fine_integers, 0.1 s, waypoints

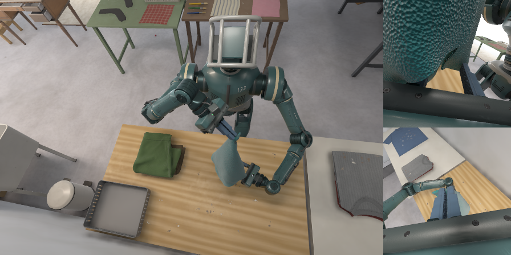R 442 23 1434, 35 71 -61, 90 -44 0, 4. L 438 59 1043, -43 -90 -4, -90 43 -1, 51. Base. Camera 705 -2 2035, -41 -17 -90, -15 98 -11
44164,2340,143392,-20952,-13093,-10253,368,43845,5883,104308,8972,-14280,8705,5108,0,0,0

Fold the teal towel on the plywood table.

44171,2365,143407,-21023,-13024,-10306,252,43466,5126,104329,8968,-14279,8702,5108,-1,39,0
